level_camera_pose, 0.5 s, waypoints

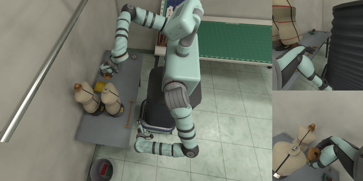R -199 677 458, -4 99 -15, -98 0 21, 43, tips 12 12 105, 17 67 105, 3 67 105. L 48 1006 218, 53 75 41, 61 0 -79, 81, tips 12 24 95, 18 -102 96, 3 -102 98. Base. Camera 1134, -2 89 46, 100 2 0
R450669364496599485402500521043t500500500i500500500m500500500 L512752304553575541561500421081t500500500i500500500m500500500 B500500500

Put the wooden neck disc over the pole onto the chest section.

R448669349496599484402499521028t502520496i499486498m500493499 L512752305t499500500i500500499 B500501500
